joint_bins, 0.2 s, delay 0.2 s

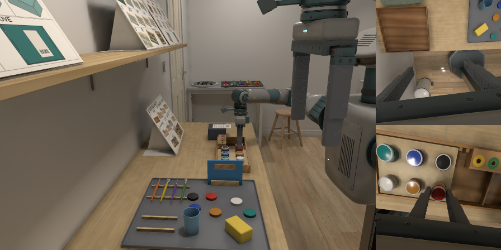R joints 127 97 -121 126 -90 97 36, 367 -531 74, 0 0 -100, -11 -99 0, 38. L joints 164 55 -122 100 134 -115 42, 395 395 477, 0 0 -100, 0 -100 0, 128. Torso joints 605. Base. Camera 594 861 627, 3 -95 -30, -100 -2 -4

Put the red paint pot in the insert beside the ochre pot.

127 128 128 128 127 126 128 0 128 128 128 128 128 128 128 255 128 128 128 128
